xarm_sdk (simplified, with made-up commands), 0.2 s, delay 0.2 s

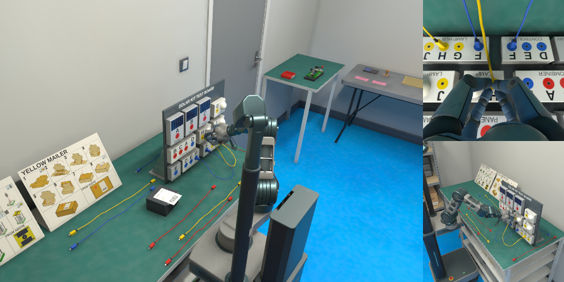R 522 -427 194, 83 3 -56, 38 72 59, 12, tips 0 -14 158, 8 0 157, 0 16 158, -16 0 158. Base. Camera -444 913 1214, 49 -69 -53, -80 -60 4
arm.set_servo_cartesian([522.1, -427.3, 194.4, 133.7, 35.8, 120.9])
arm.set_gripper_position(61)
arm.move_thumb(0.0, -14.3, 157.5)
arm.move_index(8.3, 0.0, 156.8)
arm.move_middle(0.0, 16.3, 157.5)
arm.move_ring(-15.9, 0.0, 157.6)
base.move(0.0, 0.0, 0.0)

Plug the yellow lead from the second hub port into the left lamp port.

arm.set_servo_cartesian([533.0, -423.1, 192.3, 133.4, 36.0, 120.8])
arm.set_gripper_position(45)
arm.move_thumb(0.0, -11.6, 157.7)
arm.move_index(12.8, 0.0, 159.0)
arm.move_middle(0.0, 16.1, 157.5)
arm.move_ring(-15.3, 0.0, 157.6)
